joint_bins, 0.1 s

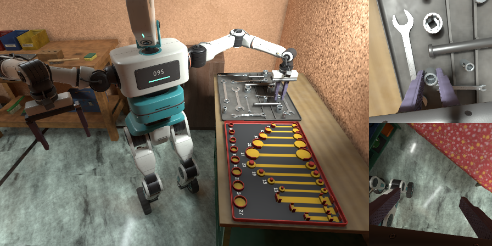R joints 19 113 5 116 -59 101 -153, 299 -411 258, 0 0 -100, 0 -100 0, 128. L joints 85 110 -93 85 -88 82 -54, 220 685 34, -1 0 -100, -48 -88 0, 27. Torso joints 344. Base. Camera 1028 -267 787, -72 30 -63, 43 90 -5

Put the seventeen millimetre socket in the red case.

128 128 128 128 128 128 128 255 128 129 135 128 128 135 128 1 128 128 128 128
